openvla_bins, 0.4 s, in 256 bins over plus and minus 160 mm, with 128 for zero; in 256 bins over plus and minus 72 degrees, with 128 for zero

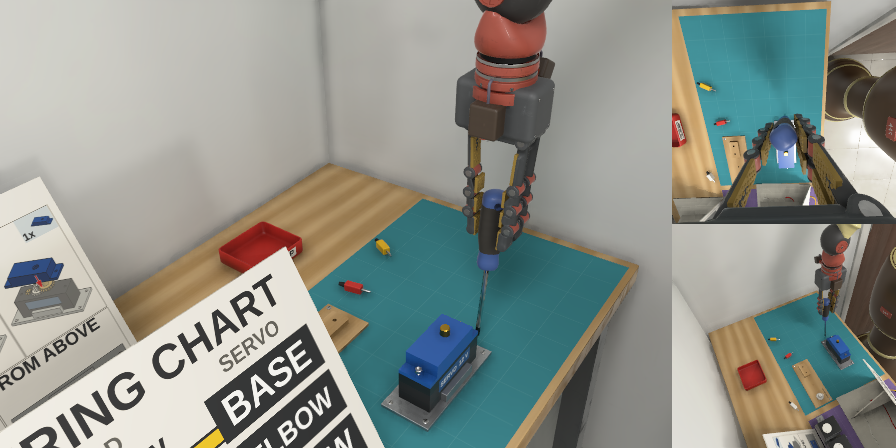R 185 -2 802, 5 84 54, 78 31 -54, 32. Camera 613, -5 -83 -55

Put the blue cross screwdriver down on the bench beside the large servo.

160 123 173 128 128 128 50
